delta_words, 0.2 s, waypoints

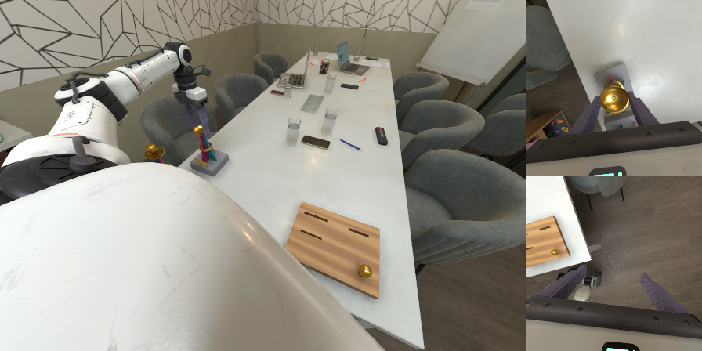R 524 254 -74, 0 100 0, 66 0 -75, 128. L -259 397 636, 0 100 0, 82 0 -57, 63. Base. Head 48 47. Camera 597, 0 73 68, 100 0 0

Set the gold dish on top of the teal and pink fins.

R away 1 L down 9 tipaway 0 close 10 B500500500 E499500
